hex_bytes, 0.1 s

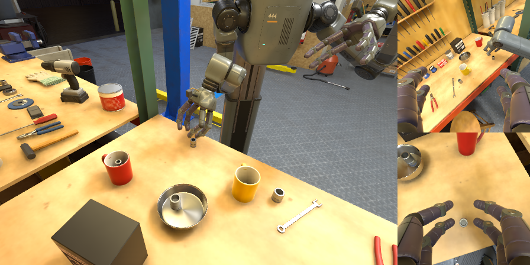R -20 484 653, -38 87 -32, -64 0 77, 42, tips 22 -31 175, 22 31 176, -22 31 176, -22 -30 176. L 434 181 657, -72 51 -47, -29 39 87, 151, tips 22 88 176, 22 -88 176, -22 -88 176, -22 88 176. Camera 578, 2 60 80, 100 -4 0

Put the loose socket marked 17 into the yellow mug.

800800800800800800B8F800800800800800800800800800800800800800800800800800800000800800800800800800800800800800800800
